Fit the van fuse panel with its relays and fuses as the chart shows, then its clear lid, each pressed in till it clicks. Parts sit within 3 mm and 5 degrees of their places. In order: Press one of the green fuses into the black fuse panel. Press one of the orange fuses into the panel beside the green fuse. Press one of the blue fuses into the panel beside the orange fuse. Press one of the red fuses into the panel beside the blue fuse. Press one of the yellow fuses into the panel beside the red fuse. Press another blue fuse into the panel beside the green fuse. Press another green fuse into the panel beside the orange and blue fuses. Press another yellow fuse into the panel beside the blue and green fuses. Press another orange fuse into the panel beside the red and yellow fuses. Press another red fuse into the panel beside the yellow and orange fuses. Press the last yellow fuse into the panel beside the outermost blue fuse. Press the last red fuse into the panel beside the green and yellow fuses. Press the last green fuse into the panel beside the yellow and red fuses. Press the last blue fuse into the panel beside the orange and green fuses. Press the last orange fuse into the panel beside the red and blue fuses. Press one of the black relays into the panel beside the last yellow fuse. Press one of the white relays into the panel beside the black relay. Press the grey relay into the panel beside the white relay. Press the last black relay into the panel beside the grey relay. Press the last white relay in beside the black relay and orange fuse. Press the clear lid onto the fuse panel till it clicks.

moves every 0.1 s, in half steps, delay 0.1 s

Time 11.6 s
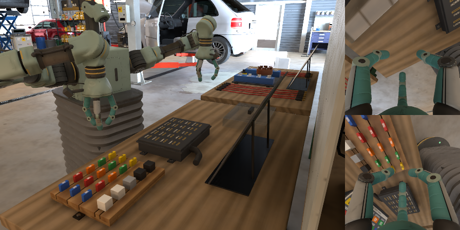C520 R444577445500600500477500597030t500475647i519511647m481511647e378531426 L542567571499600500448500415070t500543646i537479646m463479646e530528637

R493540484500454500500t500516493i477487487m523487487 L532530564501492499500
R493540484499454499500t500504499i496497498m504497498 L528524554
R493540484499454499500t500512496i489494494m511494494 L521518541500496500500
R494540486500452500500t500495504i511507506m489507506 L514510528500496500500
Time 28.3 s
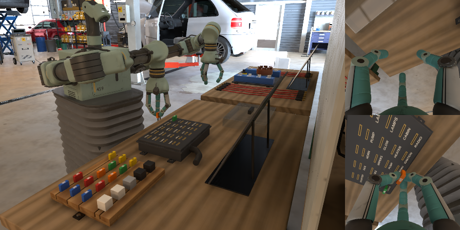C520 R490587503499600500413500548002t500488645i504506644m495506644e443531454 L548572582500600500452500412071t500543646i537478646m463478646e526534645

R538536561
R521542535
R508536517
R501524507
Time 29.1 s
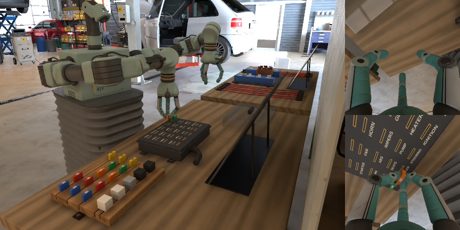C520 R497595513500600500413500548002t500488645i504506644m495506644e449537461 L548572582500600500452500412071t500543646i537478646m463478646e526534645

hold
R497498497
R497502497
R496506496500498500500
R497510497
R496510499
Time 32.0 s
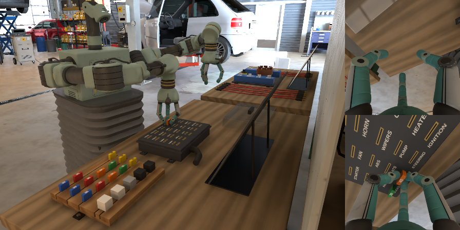C520 R497601512500600500412500548010t500484645i508509645m492509644e450541460 L548572582500600500452500412071t500543646i537478646m463478646e526534645

R496474499t500501500
R492458491t500503500
R483444477
R465444450t500501500i501500500m499500500
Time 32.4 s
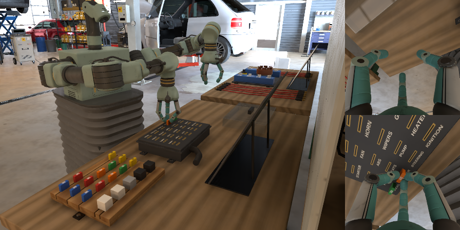C520 R496597512500600500412500548009t500486644i508509645m492509644e449538459 L548572582500600500452500412071t500543646i537478646m463478646e526534645

R442458419t500497501i506502501m495501502
R427476392t500495501i507502501m493501502
R416490378t500495502i507501502m493501503
R413498372
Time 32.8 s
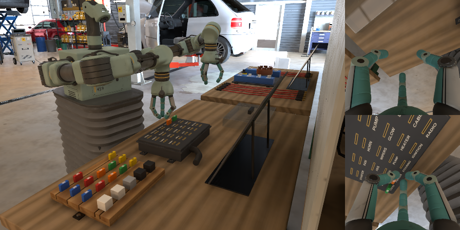C520 R488591500500600500412500548017t500483645i513510645m487509645e437534447 L548572582500600500452500412071t500543646i537478646m463478646e526534645

R411500371i503500501m497501501
R411500371
R411502371
R411502371m499500500
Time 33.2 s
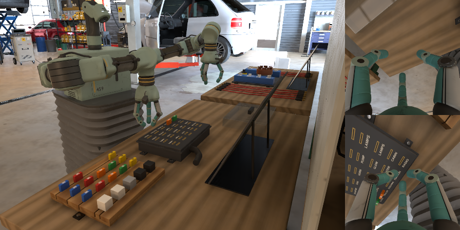C520 R475591480500600500412500548023t500480646i517510647m483510647e417534435 L548572582500600500452500412071t500543646i537478646m463478646e526534645

R411502371
R410502370
R410502370
R411502371
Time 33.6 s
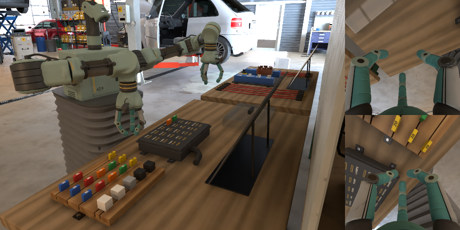C520 R462592460500600500412500548024t500480647i517510647m483510647e396534427 L548572582500600500452500412071t500543646i537478646m463478646e526534645

R411502371
R411504371
R411504371
R410502370
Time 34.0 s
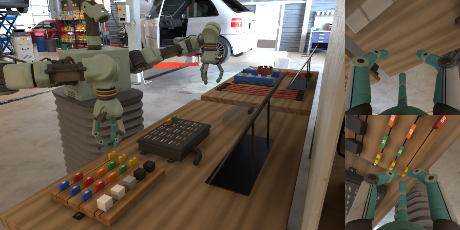C520 R448593440500600500412500548024t500480647i517510647m483510647e377535425 L548572582500600500452500412071t500543646i537478646m463478646e526535645

R411502371
R414504374
R418506381
R428514396
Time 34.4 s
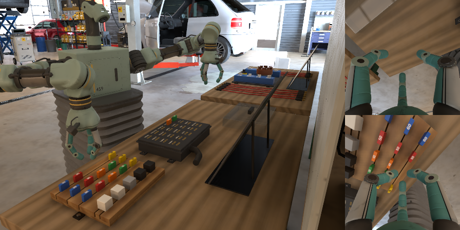C520 R435593421500600501412500548024t500480647i517510647m483510647e363536426 L548572582500600500452500412071t500543646i537478646m463478646e526534645

R440522413
R456528436
R472530460
R485526482
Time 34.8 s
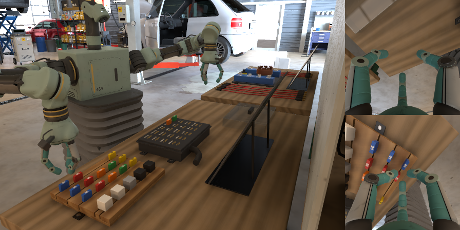C520 R426597408500600501412500548024t500480647i517510647m483510647e358538427 L548572582500600500452500412071t500543646i537478646m463478646e526534645

hold
R497506500499502499500
hold
hold
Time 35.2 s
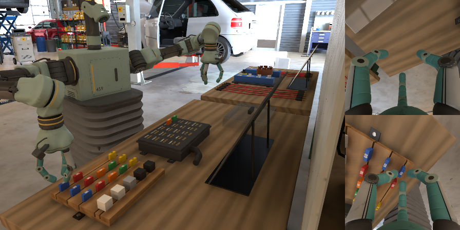C520 R425600406500600500412500548024t500480647i517510647m483510647e357540427 L548572582500600500452500412071t500543646i537478646m463478646e526534645

hold
hold
R497510503
R496522504
R496532504
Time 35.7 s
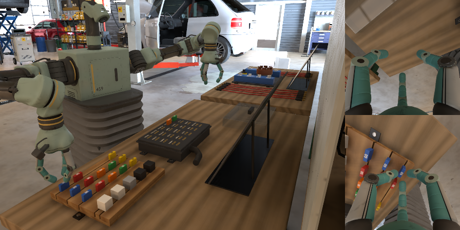C520 R425600406501600500412501548024t500480647i517510647m483510647e357540427 L548572582500600500452500412071t500543646i537478646m463478646e526534645

R497532503t500504500i496498500m504498500
R497526503t500505500i495497500m504497500
R499518501t500505500m504497500
Rt500505500i495497500m505497500
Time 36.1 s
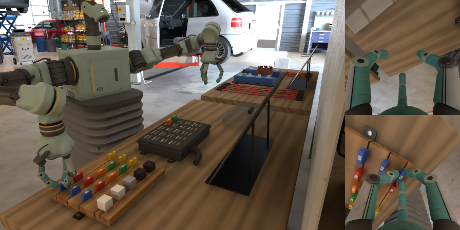C520 R425605406501600500412500548016t500484647i514508647m486508647e357542427 L548572582500600500452500412071t500543646i537478646m463478646e526534645

Rt500499500i499499500m505497500
Rt500499500m505497500
R499500501m506496499
Rt500510496i490494494m509494494
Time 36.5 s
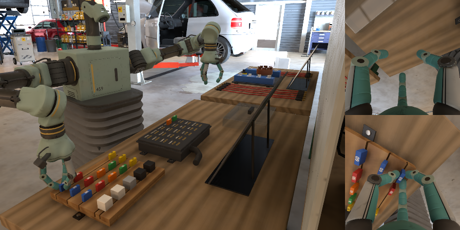C520 R425606407501600500412501548012t500484647i512507647m490507648e357543427 L548572582500600500452500412071t500543646i537478646m463478646e526534645

Rt500525485i471483478m526484478
Rt500537473i461477460m536477459
R499496501t500539468i462476455m537476453
R499484501t500537471
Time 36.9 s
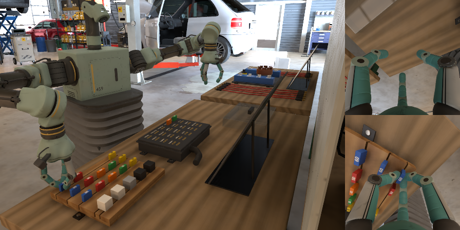C520 R425606406501600500412501548003t500487646i505506644m495506644e357543427 L548572582500600500452500412071t500543646i537478646m463478646e526534645

R499468501i464476456
R500442503
R504420510
R521410535
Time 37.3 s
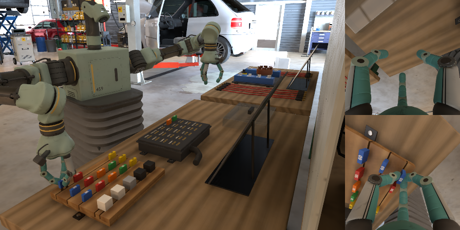C520 R425602407501600500412501548002t500488645i505506644m495506644e357540427 L548572582500600500452500412071t500543646i537478646m463478646e526534645

R539414565
R559436594
R572458612
R579478622
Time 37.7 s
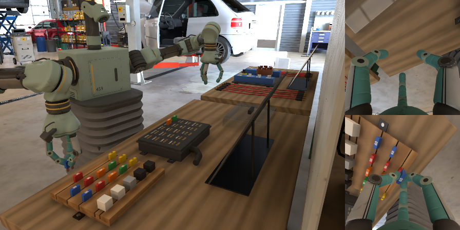C520 R431590416501600500412501548002t500488645i505506644m495506644e362535426 L548572582500600500452500412071t500543646i537478646m463478646e526534645

R580490626501500501500
R582494628
R582494628
R582496628
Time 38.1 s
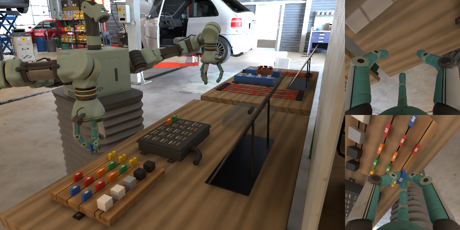C520 R444588435500600500412500548002t500488645i505506644m495506644e377533425 L548572582500600500452500412071t500543646i537478646m463478646e526534645

R580496626
R580496626
R580496626
R580496626
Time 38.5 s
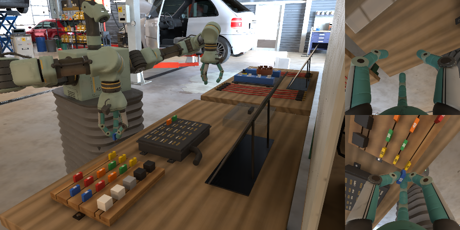C520 R458588454500600500412500548002t500488645i505506644m495506644e395533427 L548572582500600500452500412071t500543646i537478646m463478646e526534645

R582496628
R580496626
R580494626
R580494626
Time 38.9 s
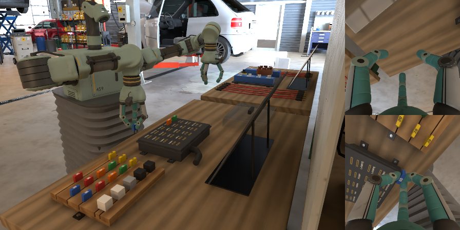C520 R471587473500600500412500548002t500488645i505506644m495506644e416532434 L548572582500600500452500412071t500543646i537478646m463478646e526534645

R579496625
R576500619
R569506609
R553522588
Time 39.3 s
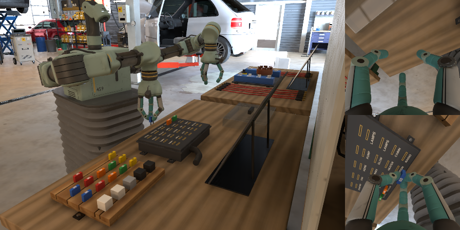C520 R484587492500600500412500548002t500488645i505506644m495506644e434532446 L548572582500600500452500412071t500543646i537478646m463478646e526534645

R538538564
R520542537
R508536517
R501524507
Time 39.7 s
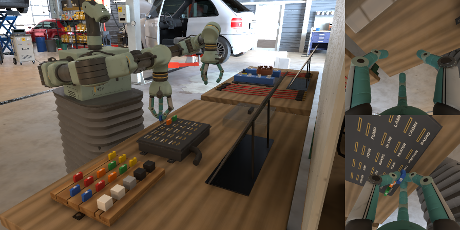C520 R490592501500600500412500548002t500488645i505506644m495506644e441536451 L548572582500600500452500412071t500543646i537478646m463478646e526534645

hold
hold
hold
hold
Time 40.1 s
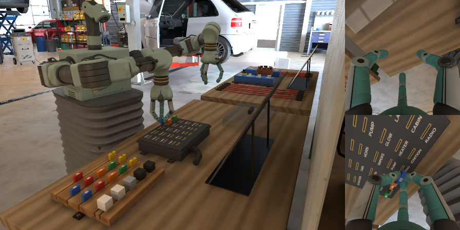C520 R491595502500600500412500548002t500488645i505506644m495506644e442537451 L548572582500600500452500412071t500543646i537478646m463478646e526534645

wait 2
R496500496
R496504496
R496508496
R496510499
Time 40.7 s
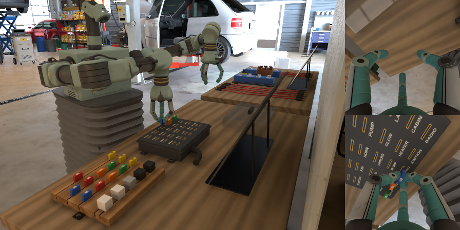C520 R490595502500600500412500548002t500488645i505506644m495506644e441538451 L548572582500600500452500412071t500543646i537478646m463478646e526534645

R496512499
R497512500
R497512500
R497512500
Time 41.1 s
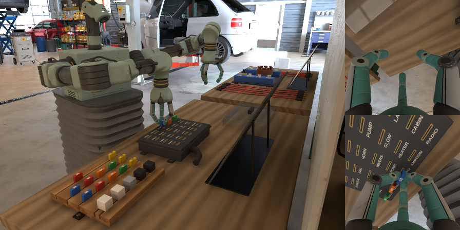C520 R490597501500600500412500548002t500488645i505506644m495506644e441539451 L548572582500600500452500412071t500543646i537478646m463478646e526534645

R496514499m537475454
R496516499
R496518499
R496518499
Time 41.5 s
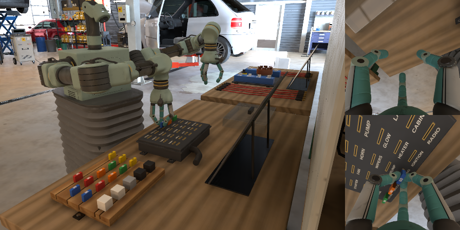C520 R490599501500600500412500548002t500488645i505506643m495506644e441540451 L548572582500600500452500412071t500543646i537478646m463478646e526534645

R496522499
R497524497
hold
hold
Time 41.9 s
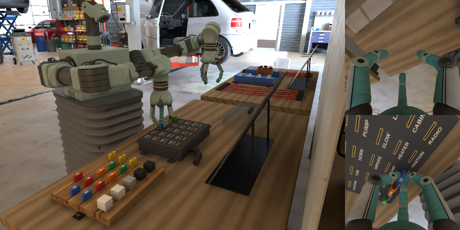C520 R490600502501600500412500548002t500488645i505506643m495506644e441541450 L548572582500600500452500412071t500543646i537478646m463478646e526534645

hold
R496506499t500520488i478485482m523485481
R496500499t500500501i499500500m501500500
R496498499t500499500i501501500m499501500
R496498499t500498500i502501500m498501500
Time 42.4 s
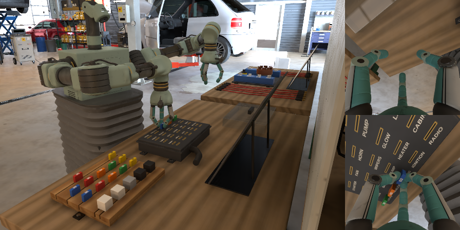C520 R490600501500600500412500548006t500487646i506507644m494507645e441541450 L548572582500600500452500412071t500543646i537478646m463478646e526534645

R497496500t500498499i502500499
R497492500t500498499m499500499
R497480500
R496468499
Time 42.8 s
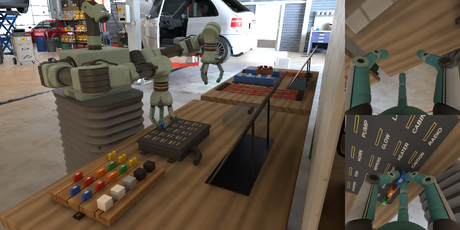C520 R490600501500600500412500548010t500484645i508508644m492508645e441541451 L548572582500600500452500412071t500543646i537478646m463478646e526534645

R487450484t500502500
R475442466t500500501i504501501m495502501
R452450435t500498501i506502502m493502501
R432468406t500496501i507502502m493501501
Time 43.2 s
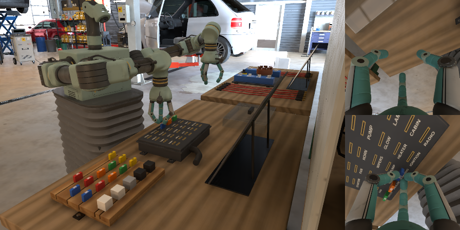C520 R489593499500600500412500548013t500484645i510509644m490509645e437535448 L548572582500600500452500412071t500543646i537478646m463478646e526534645

R418484387t500497501i506501502m495500501
R411494377m497500501
R410500375
R410502375t500499500
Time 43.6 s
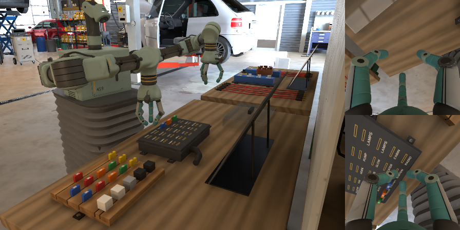C520 R477591482501600500412500548022t500481646i516510646m484510646e419534436 L548572582500600500452500412071t500543646i537478646m463478646e526534645

R410502375
R409502374
R409504374
R409504374
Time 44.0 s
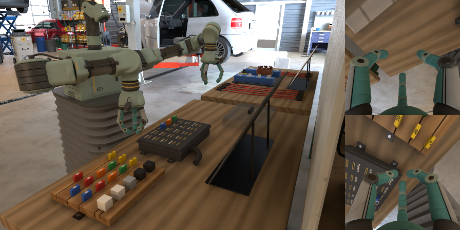C520 R463592463500600500412500548023t500480646i517510646m484510646e398534428 L548572582500600500452500412071t500543646i537478646m463478646e526534645

R409504374
R410502372
R410502372
R410502375
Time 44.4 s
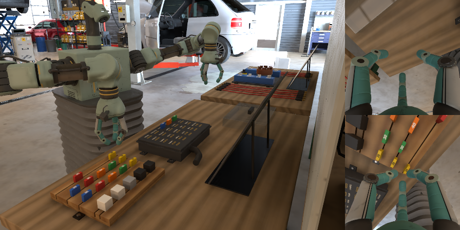C520 R450592443500600501412500548023t500480646i517510646m484510646e379535425 L548572582500600500452500412071t500543646i537478646m463478646e526535645

R413506381
R420510391
R432518406
R447526426
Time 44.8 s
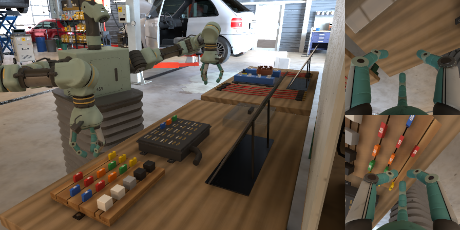C520 R437594425500600501412500548023t500480646i517510646m484510646e365536426 L548572582500600500452500412071t500543646i537478646m463478646e526534645

R463530452
R479530473
R489520489
hold
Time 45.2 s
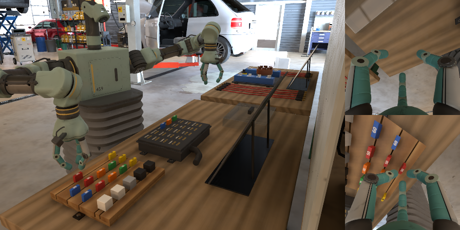C520 R431598417500600501412500548023t500480646i517510646m484510646e361539426 L548572582500600500452500412071t500543646i537478646m463478646e526534645

R497504500
R499500501
hold
hold
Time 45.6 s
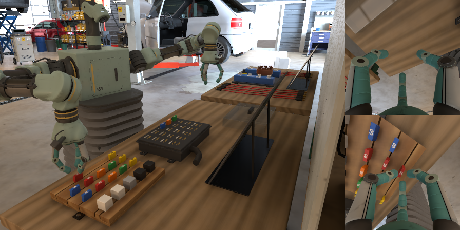C520 R431600417500600500412500548023t500480646i517510646m484510646e361539426 L548572582500600500452500412071t500543646i537478646m463478646e526534645

R500510503
R500524506
R499532504
R499534504t500504500i497498500m503498500
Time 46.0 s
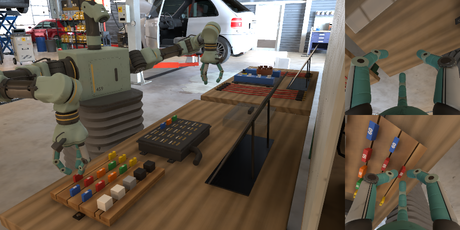C520 R431602417500600500412500548023t500480646i517510646m484510646e361541426 L548572582500600500452500412071t500543646i537478646m463478646e526534645

R497526503
R497518503t500504500i496498500m504498500
Rt500504500i496498500m504498500
R497504500t500504500i496498500m504498500
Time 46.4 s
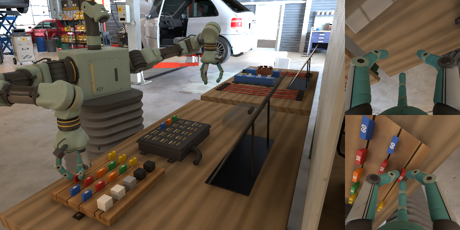C520 R431606418500600500412500548015t500484646i513508647m487508646e361542426 L548572582500600500452500412071t500543646i537478646m463478646e526534645

Rt500499500i496497500m504497500
Ri496497500m499500500
Ri495496500
Rt500508497i492494495m509494495
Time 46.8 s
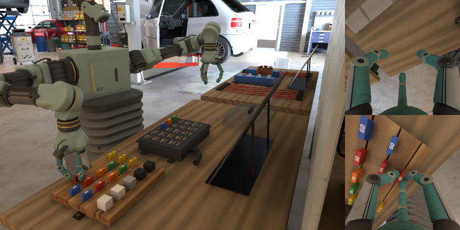C520 R431606418500600500412500548012t500483647i509506647m488507647e361543426 L548572582500600500452500412071t500543646i537478646m463478646e526534645

R499498501t500524487i475484479m528483480
R499496501t500536474i464478459m539477460
R499484501t500538469i462476452m538477454
R499468501t500537471i462476453m537476455
